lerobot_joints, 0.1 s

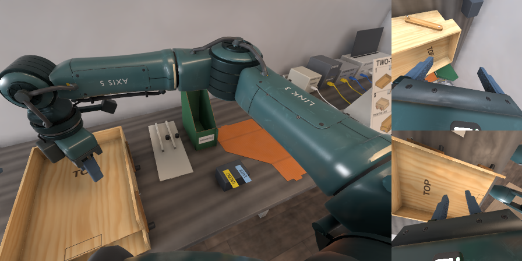R joints 95 0 -89 83 -85 91 142, 419 85 168, 0 0 -100, -86 -50 0, 40. L joints 47 69 -38 104 102 -54 -83, 531 273 214, 53 -62 -58, 74 1 67, 106. Torso joints 344. Base. Head -23 42. Camera 105 -32 499, 68 -30 -67, -40 -92 0
{"right_j1.pos": 95.0, "right_j2.pos": 0.3, "right_j3.pos": -89.2, "right_j4.pos": 82.6, "right_j5.pos": -85.3, "right_j6.pos": 91.4, "right_j7.pos": 142.0, "right_grip.pos": 36, "left_j1.pos": 47.1, "left_j2.pos": 69.0, "left_j3.pos": -38.1, "left_j4.pos": 103.6, "left_j5.pos": 101.5, "left_j6.pos": -53.6, "left_j7.pos": -83.5, "left_grip.pos": 97, "t1.pos": 343.7, "forward.pos": 0.0, "left.pos": 0.0, "turn_left.pos": 0.0, "pan.pos": -23.4, "tilt.pos": 41.8}

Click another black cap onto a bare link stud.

{"right_j1.pos": 95.0, "right_j2.pos": 0.4, "right_j3.pos": -89.2, "right_j4.pos": 82.5, "right_j5.pos": -85.3, "right_j6.pos": 91.3, "right_j7.pos": 141.8, "right_grip.pos": 36, "left_j1.pos": 47.3, "left_j2.pos": 68.7, "left_j3.pos": -38.2, "left_j4.pos": 103.4, "left_j5.pos": 101.3, "left_j6.pos": -53.7, "left_j7.pos": -83.4, "left_grip.pos": 97, "t1.pos": 343.7, "forward.pos": 17.0, "left.pos": -18.1, "turn_left.pos": 0.1, "pan.pos": -23.4, "tilt.pos": 41.9}
